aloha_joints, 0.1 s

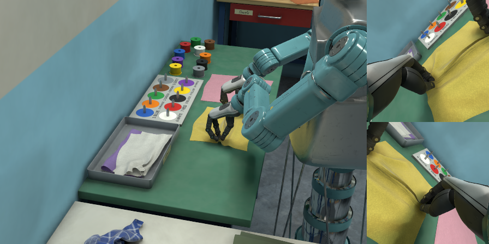R joints -11 56 -25 123 5 -58 58, 344 -321 20, 0 -4 -100, 100 -9 1, 0, tips 16 34 124, 23 49 125, 4 51 125. L joints 40 -8 -86 80 -1 -85 82, 360 -131 17, 0 1 -100, -100 9 0, 0, tips 15 -38 123, 21 -50 125, 4 -53 124. Torso joints 390. Base. Camera 229 1361 917, 15 -86 -49, -98 -18 2
[0.702, -0.145, -1.508, 1.390, -0.020, -1.485, 1.429, 0.00, 0.015, -0.038, 0.123, 0.021, -0.050, 0.125, 0.004, -0.053, 0.124, -0.188, 0.969, -0.440, 2.142, 0.092, -1.012, 1.020, 0.00, 0.016, 0.034, 0.124, 0.023, 0.049, 0.125, 0.004, 0.051, 0.125, 0.390, 0.000, 0.000, 0.000]

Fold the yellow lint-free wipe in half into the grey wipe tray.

[0.707, -0.142, -1.502, 1.410, -0.016, -1.502, 1.422, 0.00, 0.018, -0.056, 0.116, 0.019, -0.035, 0.119, 0.004, -0.051, 0.122, -0.190, 0.979, -0.433, 2.158, 0.102, -1.022, 1.021, 0.00, 0.018, 0.055, 0.117, 0.019, 0.035, 0.119, 0.005, 0.043, 0.121, 0.390, 0.000, 0.000, 0.000]
